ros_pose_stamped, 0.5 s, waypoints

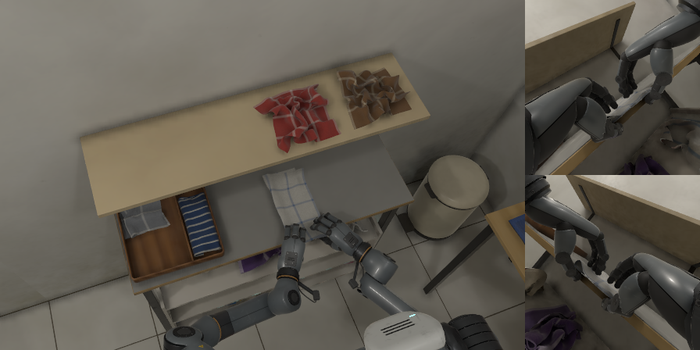R 532 -122 6, 64 35 -68, 60 31 73, 31, tips 17 24 123, 26 71 124, 6 72 124, -15 70 121. L 536 -51 4, 65 -33 -69, -61 33 -73, 30, tips 17 -25 123, 26 -70 124, 6 -72 125, -14 -68 121. Base. Camera 19 290 1501, 44 -18 -88, -34 -94 3
right_pose: {position: {x: 0.5315, y: -0.1222, z: 0.0058}, orientation: {x: 0.475, y: 0.784, z: 0.345, w: 0.202}}
right_gripper: {position: 0.0311}
right_thumb: {thumb_x: 0.0171, thumb_y: 0.0239, thumb_z: 0.1233}
right_index: {index_x: 0.0257, index_y: 0.0711, index_z: 0.1244}
right_middle: {middle_x: 0.0056, middle_y: 0.0719, middle_z: 0.1244}
right_ring: {ring_x: -0.0147, ring_y: 0.0705, ring_z: 0.1208}
left_pose: {position: {x: 0.5356, y: -0.0509, z: 0.0043}, orientation: {x: -0.473, y: 0.787, z: -0.336, w: 0.208}}
left_gripper: {position: 0.0300}
left_thumb: {thumb_x: 0.0171, thumb_y: -0.0246, thumb_z: 0.1230}
left_index: {index_x: 0.0257, index_y: -0.0704, index_z: 0.1244}
left_middle: {middle_x: 0.0056, middle_y: -0.0717, middle_z: 0.1246}
left_ring: {ring_x: -0.0145, ring_y: -0.0684, ring_z: 0.1213}
base: {forward: 0.0000, left: 0.0000, turn_left: 0.000}

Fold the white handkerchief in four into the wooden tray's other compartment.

right_pose: {position: {x: 0.5290, y: -0.1234, z: 0.0098}, orientation: {x: 0.478, y: 0.788, z: 0.334, w: 0.195}}
right_gripper: {position: 0.0229}
right_thumb: {thumb_x: 0.0171, thumb_y: 0.0287, thumb_z: 0.1229}
right_index: {index_x: 0.0257, index_y: 0.0671, index_z: 0.1244}
right_middle: {middle_x: 0.0056, middle_y: 0.0684, middle_z: 0.1244}
right_ring: {ring_x: -0.0144, ring_y: 0.0640, ring_z: 0.1208}
left_pose: {position: {x: 0.5337, y: -0.0503, z: 0.0083}, orientation: {x: -0.477, y: 0.792, z: -0.325, w: 0.200}}
left_gripper: {position: 0.0204}
left_thumb: {thumb_x: 0.0172, thumb_y: -0.0315, thumb_z: 0.1227}
left_index: {index_x: 0.0254, index_y: -0.0660, index_z: 0.1242}
left_middle: {middle_x: 0.0056, middle_y: -0.0681, middle_z: 0.1243}
left_ring: {ring_x: -0.0145, ring_y: -0.0654, ring_z: 0.1213}
base: {forward: 0.0002, left: 0.0000, turn_left: -0.001}
